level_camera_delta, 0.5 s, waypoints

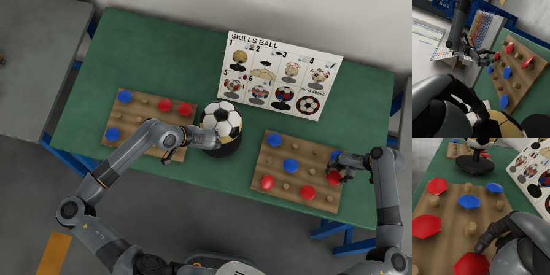R 488 1505 369, -24 91 -34, -75 5 66, 24, tips 17 18 123, 26 74 124, 6 44 75, -13 40 67. L 17 1331 455, 24 85 46, -96 14 25, 12, tips 16 -27 123, 25 -66 124, 6 -45 64, -14 -43 57. Base. Camera 2334, 0 95 33, 100 0 0

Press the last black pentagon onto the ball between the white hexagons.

R500503500500500500483t500505500i500496500m500500500r500500501 L500500500500500500488t501495499i499505499m500500499r500500499 B500500500
